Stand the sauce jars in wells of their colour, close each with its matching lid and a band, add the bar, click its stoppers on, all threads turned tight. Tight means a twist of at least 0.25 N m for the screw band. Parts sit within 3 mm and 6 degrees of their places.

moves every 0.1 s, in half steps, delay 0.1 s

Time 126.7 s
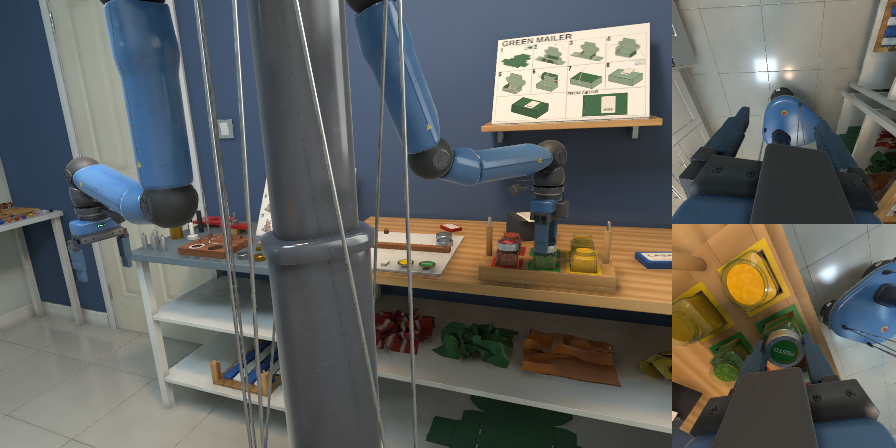C515 R623601529500600499427499432051e547535506 L358589507500600500562500579094e420540458

R500500502500594498500
R500500502500592498500
R500500502502574500500
R500500502502552500500
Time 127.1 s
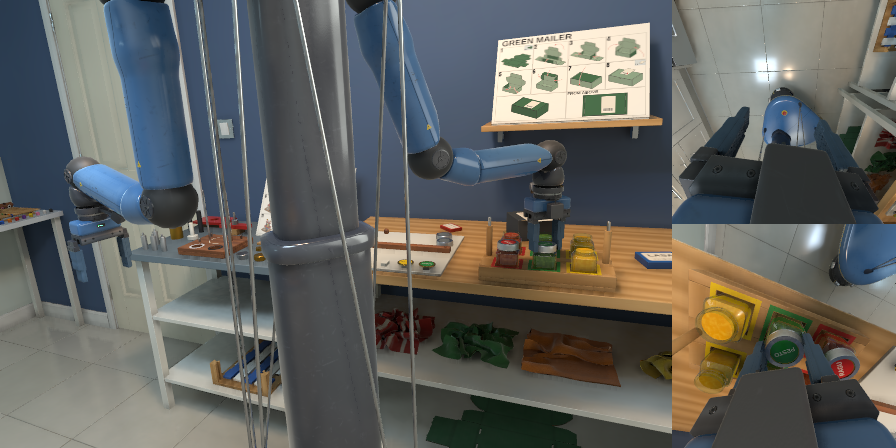C515 R623601529500600499400500497051e547535506 L358589507500600500562500579094e420540458

R500500502500536498500
R500500502500526498500
R502500502502522500500
R502500502502520500500
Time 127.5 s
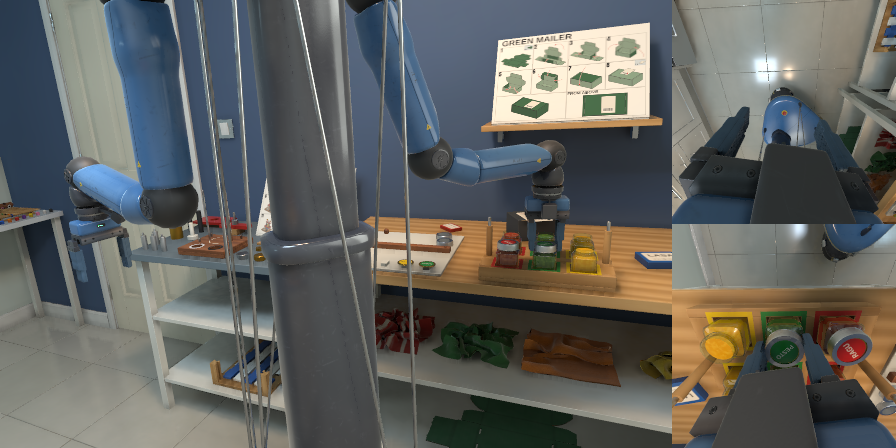C515 R623601529500600499405500530051e547535506 L357589507500600500562500579094e420540458

R500500502500520500500
R500500502500522498500
R502500502500522498500
R502500502500522500500
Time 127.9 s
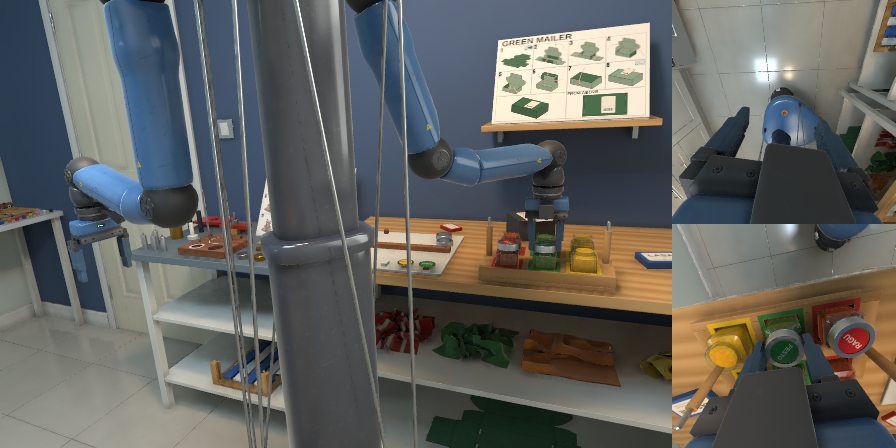C515 R623601529500600499411500545051e547535506 L357589507500600500562500579094e420540458

R502500502502522500500
R502500502502524498500
R500500500498494500500
hold
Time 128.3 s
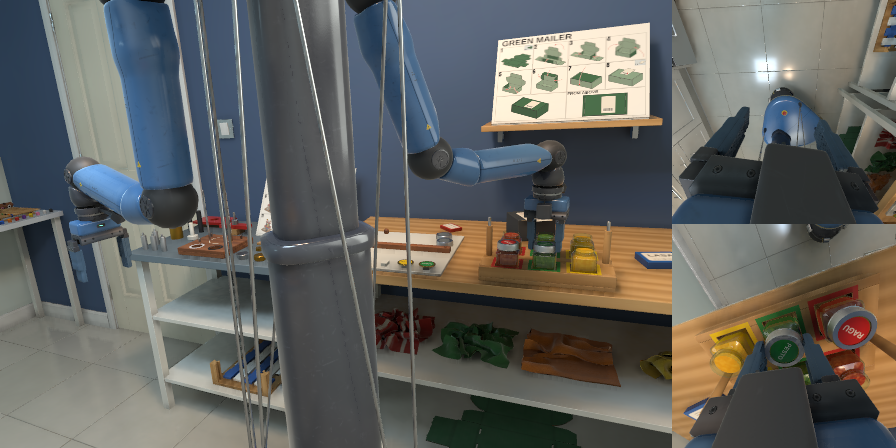C515 R623601529500600500417500556052e547535506 L357589507500600500562500579094e420540458

hold
hold
hold
R500500498500500500510
R500500498500500500508
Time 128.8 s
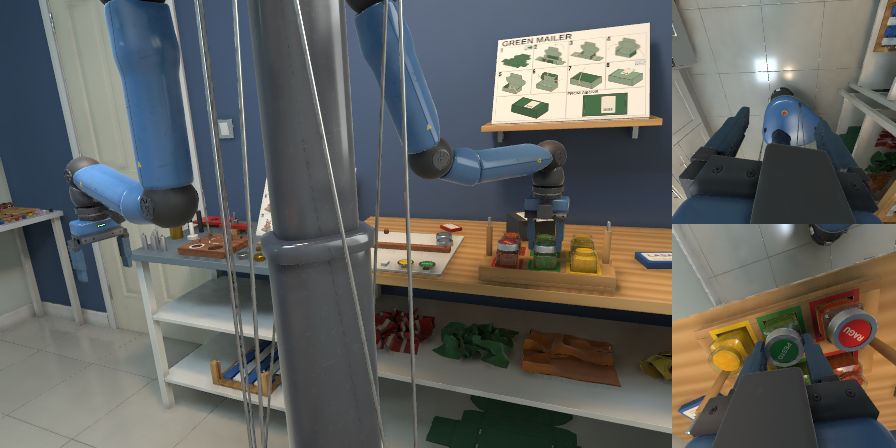C515 R623601529500600499414500551052e547535506 L358589507500600500562500579094e420540458

hold
hold
hold
hold
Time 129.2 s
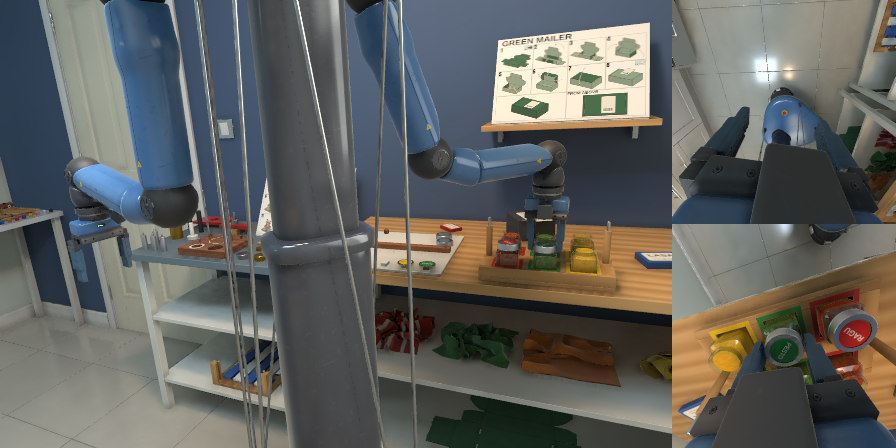C515 R623601529500600499414500551060e547535506 L358589507500600500562500579094e420540458

R498492502
R496476502500498500500
R485464506500494500500
R460464517500484500500
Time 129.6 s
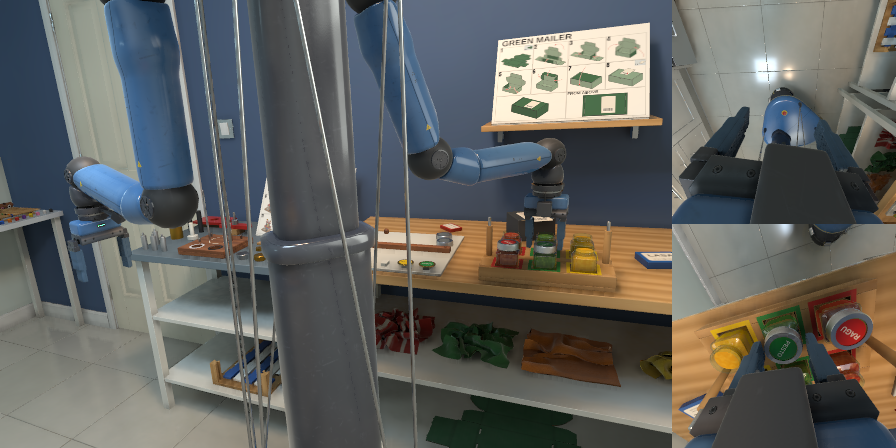C515 R622598530500600499413500550060e545535506 L358589507500600500562500579094e420540458

R435470528500476502500
R418472536500470502500
R408476541500466500496
R404480541500464500500
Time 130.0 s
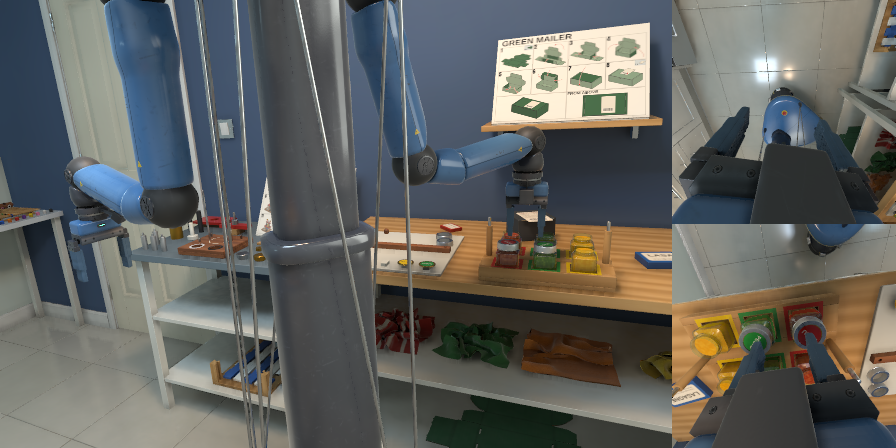C515 R610592535500600499406500535060e536538504 L358589507500600500562500579094e420540458

R404486541500464502500
R404492541500464502500
R404496541500464502500
R404500541502466502500
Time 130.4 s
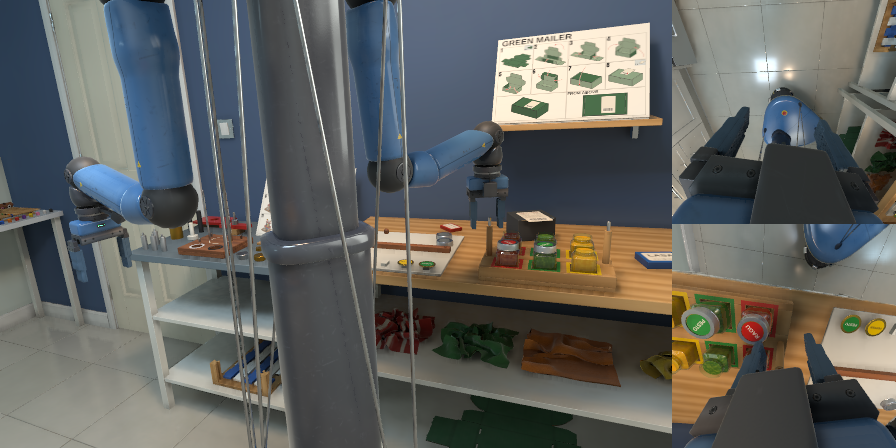C515 R588588544500600499400500508056e523539500 L357589507500600500562500579094e420540458

R404502543502466502500
R404504543500464502500
R404508543500464502500
R404512543502466502500
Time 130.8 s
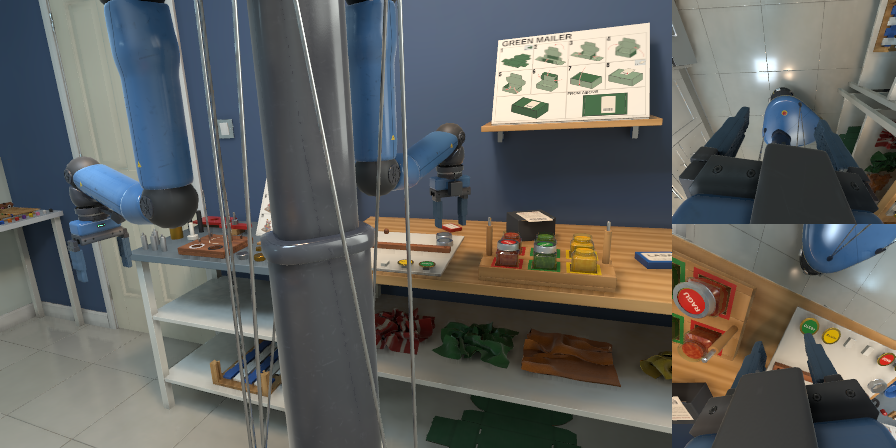C515 R566588554500600499402500481056e516539493 L357589507500600500562500579094e420540458

R404518541502464502500
R404522541502464502500
R404526543500464502500
R406530543500464502500
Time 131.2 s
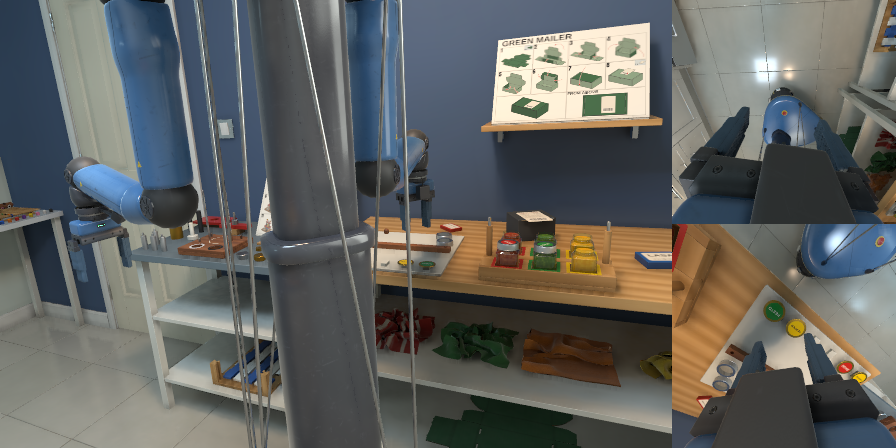C515 R545592563500600499411500455056e516539489 L358589507500600500562500579094e420540458

R408532543502466502500
R408534543502466502500
R406534543500464502500
R406534541500464502500
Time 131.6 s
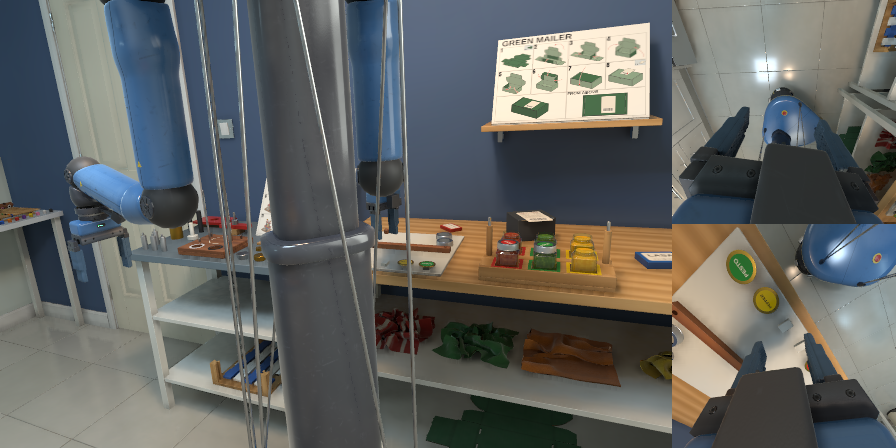C515 R522599573500600499429500430056e519540495 L358589507500600500562500579094e420540458

R408534541502466502500
R410534541502466502500
R422530537500470502500
R441522527500478502500
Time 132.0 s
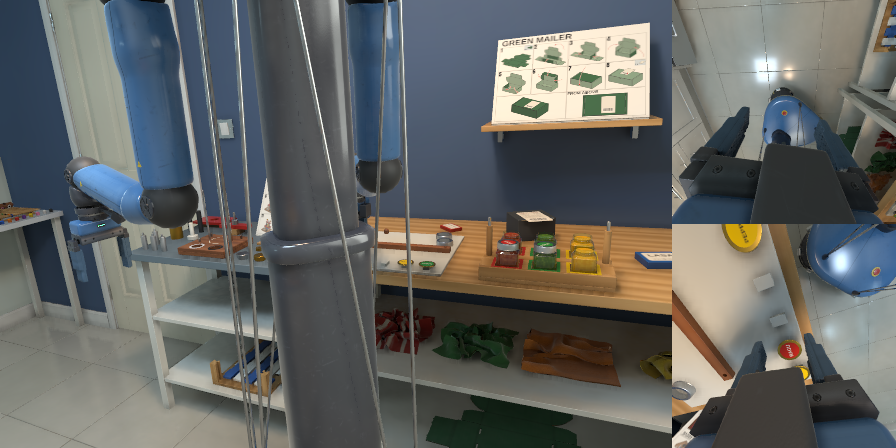C515 R504606581501600500447500415056e518539502 L358589507500600500562500579094e420540458

R462514519502486502500
hold
R496500502
hold
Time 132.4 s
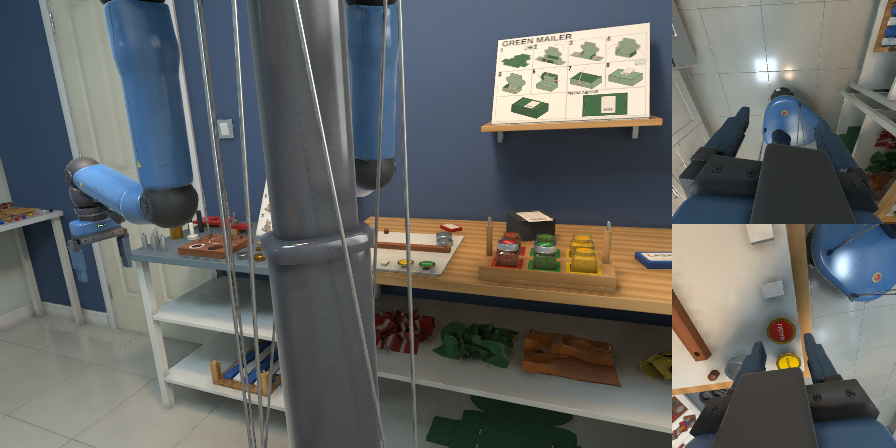C515 R496610585500600500458500409056e516539508 L357589507500600500562500579094e420540458

hold
hold
hold
hold
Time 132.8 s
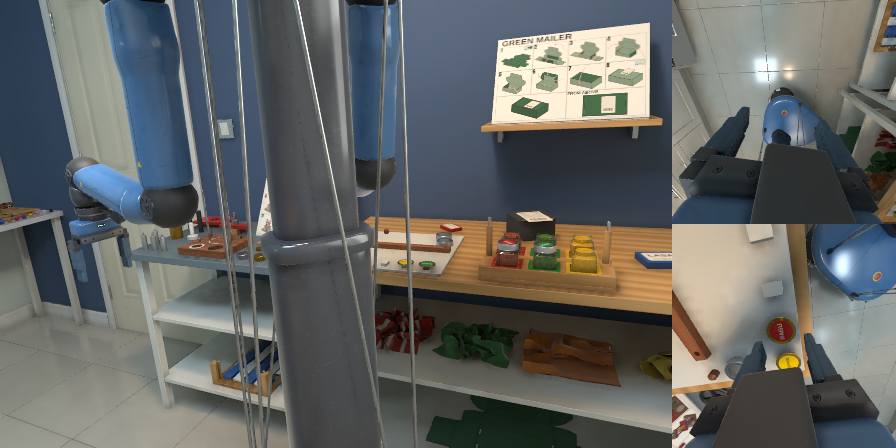C515 R495609585500600500458500409056e516539508 L358589507500600500562500579094e420540458

R506514499
R512530499498500500500
R514534498
R510530499
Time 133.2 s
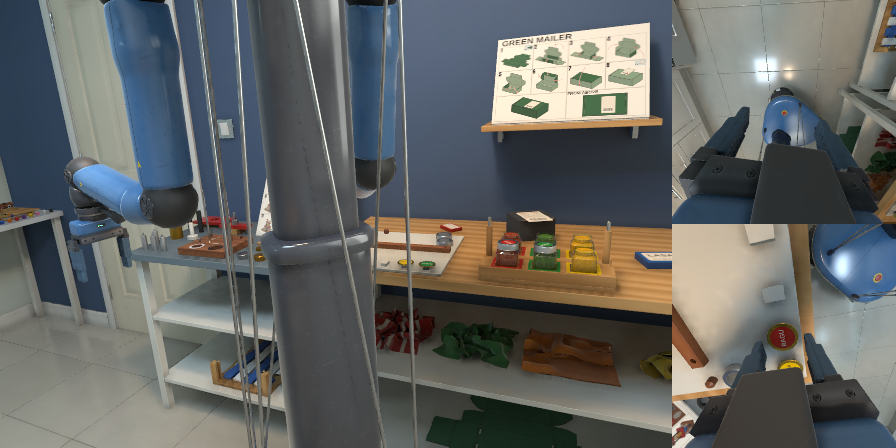C515 R497615585500600499458499409056e516539509 L358589507500600500562500579094e420540458

R506516499
R502504500
R500500498
R500500498500500500487
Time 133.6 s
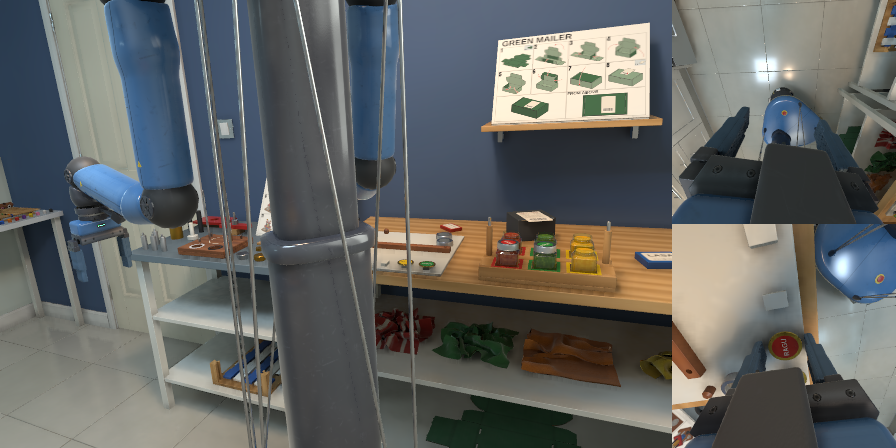C515 R498617585500600499458499409056e516539509 L358589507500600500562500579094e420540458

hold
hold
hold
hold
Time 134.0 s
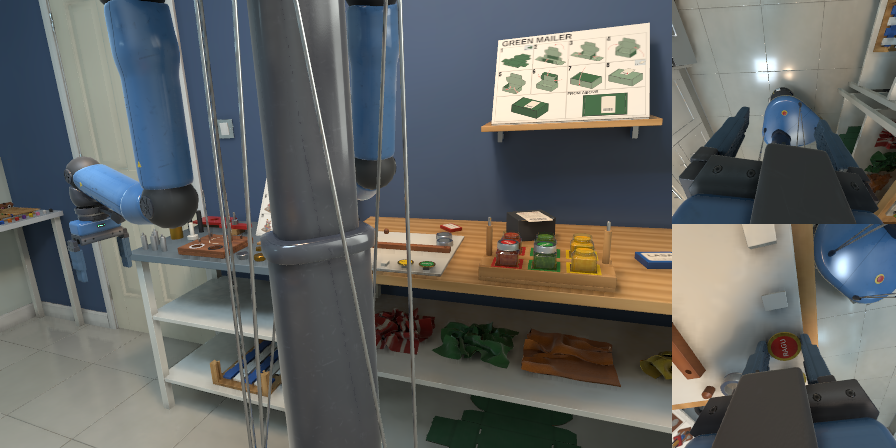C515 R498617584500600499458499409046e516539509 L358589507500600500562500579094e420540458

hold
R504480500500500500496
R514464500500498500500
R542462499500492500500
R572466500500486498500
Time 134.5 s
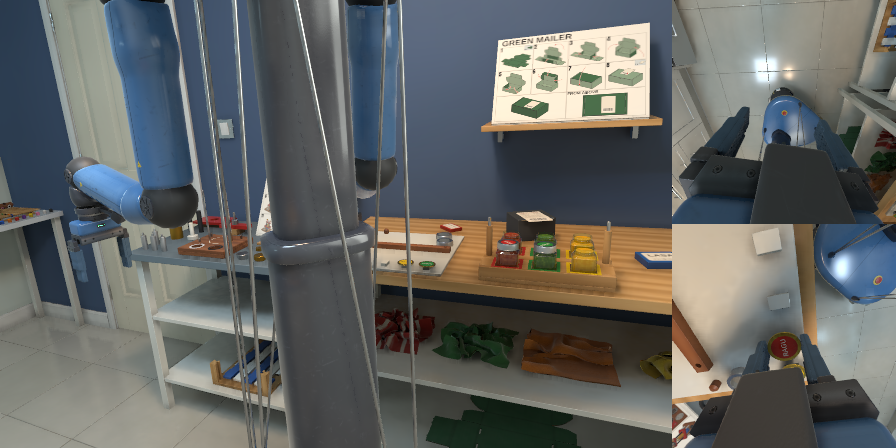C515 R501612584499600500459499409046e517539508 L357589507500600500562500579094e420540458

R591466499500482498500
R599466500500482500500
R601468500500482500500
R601468500500480498500
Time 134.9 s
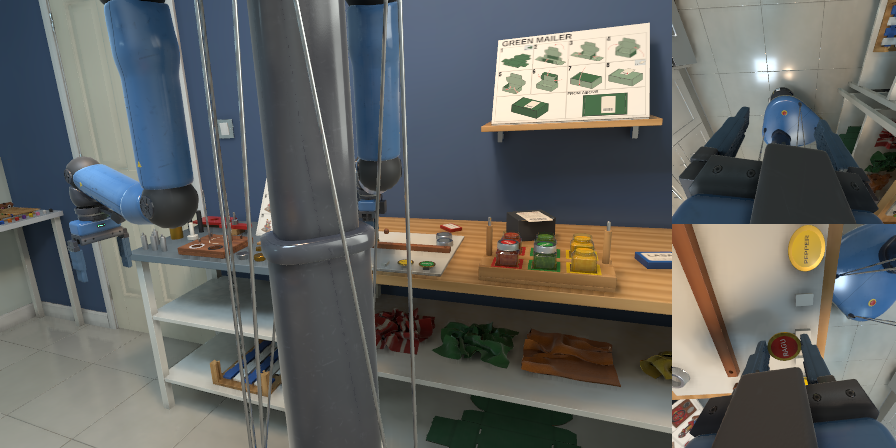C515 R521604584499600500471500404046e519539505 L358589507500600500562500579094e420540458

R601468500500480498500
R601468500500482498500
R602472496500482498500
R604474494500480498500
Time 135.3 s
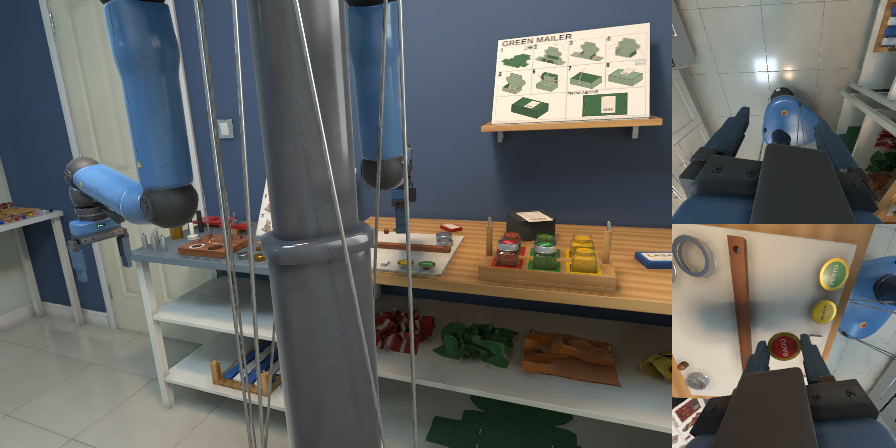C515 R543598584500600500486500401046e522539507 L357589507500600500562500579094e420540458

R604480492500480498500
R602486490500480498500
R593490489500482498500
R581494486498486498500
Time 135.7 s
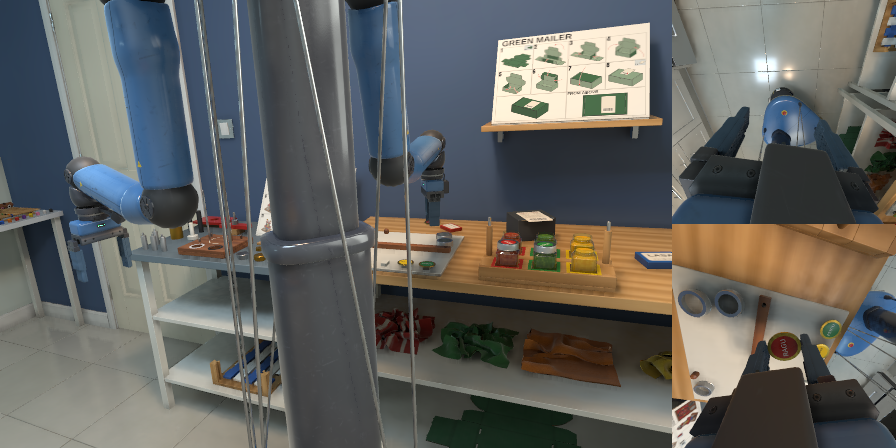C515 R566594582500600500501500400046e527538511 L358589507500600500562500579094e420540458

R567498488500488500500
R559498489500490500500
R570498480500488498500
R587498472500482498500
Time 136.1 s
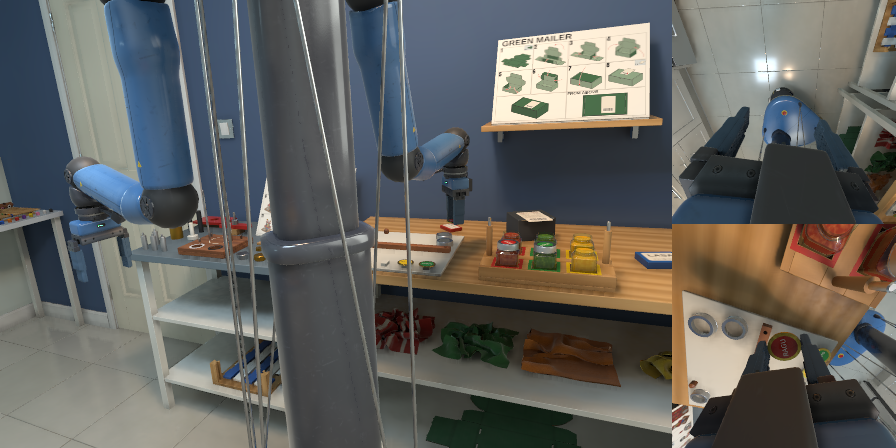C515 R581593579500600500511500401046e532537515 L358589507500600500562500579094e420540458

R592500463500480500500
R594500457500482500500
R591500451500482498500
R581498448500482498500
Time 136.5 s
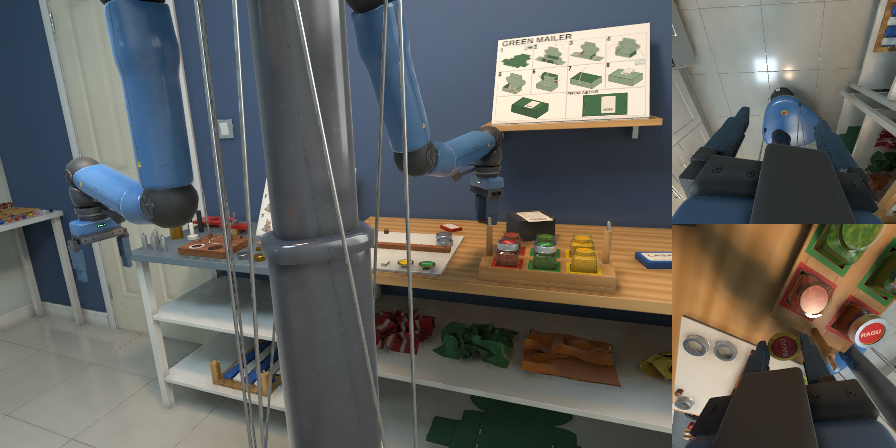C515 R604593569500600500527500404046e543534517 L358589507500600500562500579094e420540458

R556498459500488498500
R531498476500492498500
R516498486
R509498493498498500500
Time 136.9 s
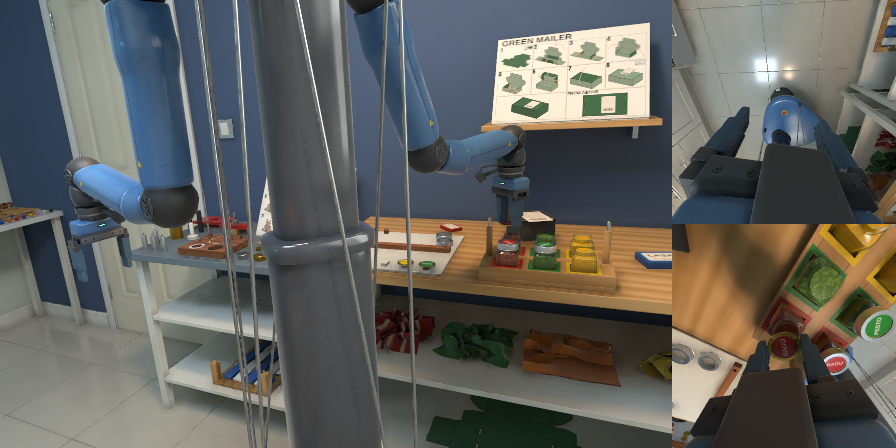C515 R613593562501600500533500406046e547533517 L358589507500600500562500579094e420540458

R504500498
hold
hold
hold
hold
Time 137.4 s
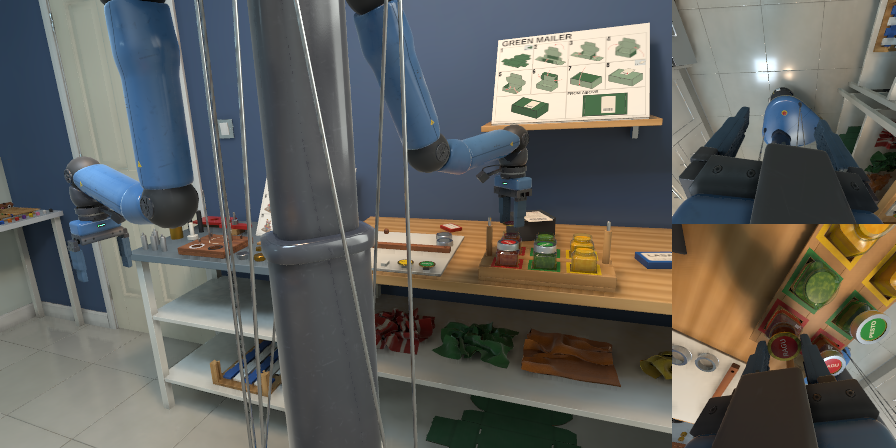C515 R614593562501600499534499406046e548533517 L358589507500600500562500579094e420540458

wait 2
R500512500
R500524500
R500528500
R502524502
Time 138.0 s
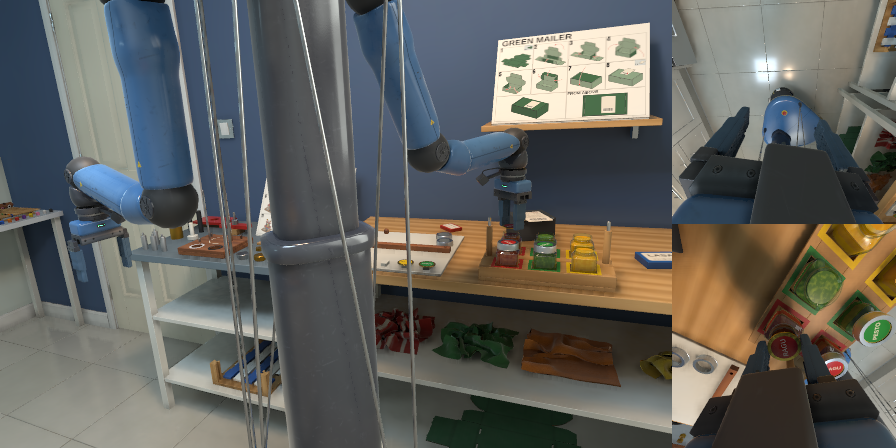C515 R614596562500600499534499406046e548533517 L358589507500600500562500579094e420540458

R500512500
R500502500
hold
hold
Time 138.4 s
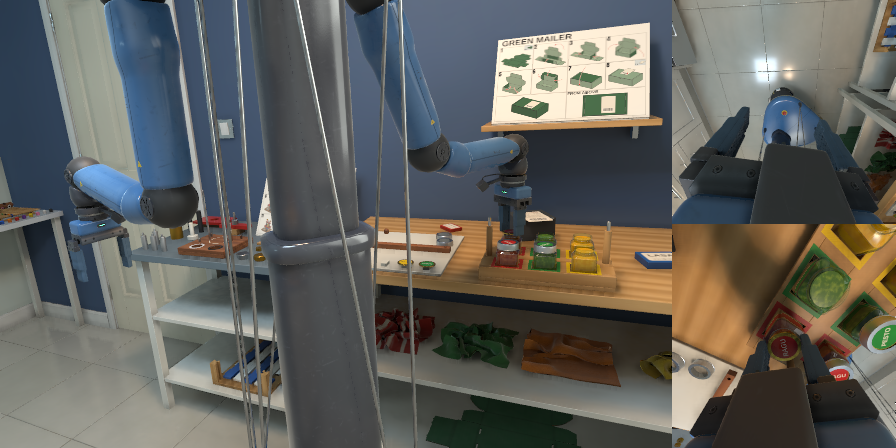C515 R614599562501600499534499406046e548532517 L358589507500600500562500579094e420540458

R500500500500500502510
R500500500500500502509
hold
hold
